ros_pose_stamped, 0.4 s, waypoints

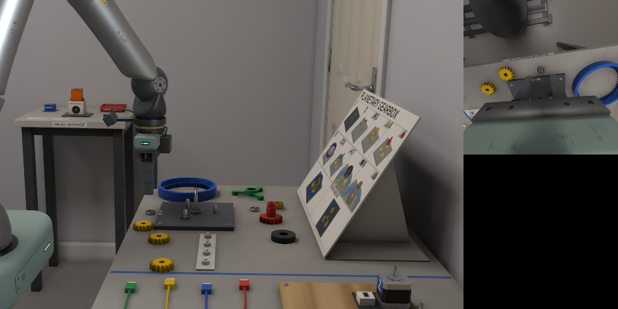R 327 262 64, 0 0 -100, 6 100 0, 37. Base. Camera 480 -973 422, 2 97 -22, 100 -1 2
pose: {position: {x: 0.3266, y: 0.2621, z: 0.0643}, orientation: {x: -0.029, y: -1.000, z: 0.000, w: 0.000}}
gripper: {position: 0.0375}
base: {forward: 0.0000, left: 0.0000, turn_left: 0.000}

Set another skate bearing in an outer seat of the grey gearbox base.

pose: {position: {x: 0.3262, y: 0.2627, z: 0.0133}, orientation: {x: -0.028, y: -1.000, z: 0.000, w: 0.001}}
base: {forward: 0.0000, left: 0.0001, turn_left: 0.000}
